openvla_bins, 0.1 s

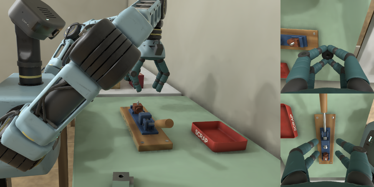R 21 -23 689, -6 96 26, -97 1 -25, 43, tips 19 -29 131, 19 30 131, -19 30 131, -19 -30 131. L -39 -67 953, -5 96 26, -28 -26 92, 0, tips 19 7 130, 19 -8 130, -19 -3 130, -19 5 130. Base. Camera 1186, 6 -96 -27

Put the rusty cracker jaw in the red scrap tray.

124 126 145 128 128 128 98 128 128 128 128 128 128 128 128 128 128 128 128 126 126 133 128 128 128 0 128 128 128 128 128 128 128 128 128 128 128 128 128 128 128
